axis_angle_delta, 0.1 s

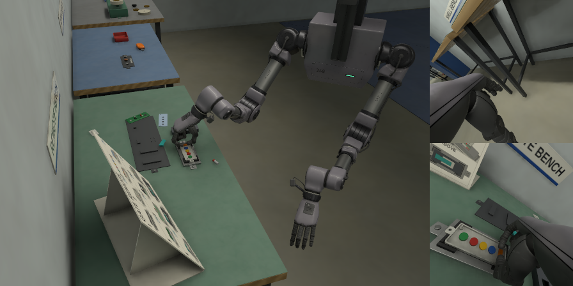R 571 -470 816, 3 0 -100, 54 -84 1, 5, tips 15 31 109, 22 57 110, 5 45 64, -12 42 57, -28 39 52. L 623 27 596, 0 0 -100, -100 -1 0, 96, tips 15 12 123, 26 -105 124, 5 -106 125, -16 -106 122, -40 -102 103. Base. Camera 1644 136 1673, -75 -33 -57, -41 91 0

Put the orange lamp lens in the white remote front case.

right position: 0.0 0.0 0.0; gripper: 0.1; thumb: 0.0 0.1 -0.1; index: 0.0 -0.1 -0.1; middle: 0.0 0.0 0.0; ring: 0.0 0.0 0.0; little: 0.0 0.0 0.0
left position: 0.0 0.0 0.0
base: 0.0 0.0 0.0
